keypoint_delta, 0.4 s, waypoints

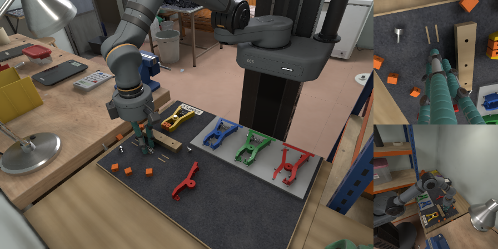R -161 500 493, 0 100 0, 8 0 100, 19. Base. Camera 529, -4 65 76, 100 7 0

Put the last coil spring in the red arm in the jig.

R502486499501500510499500491 B500500500
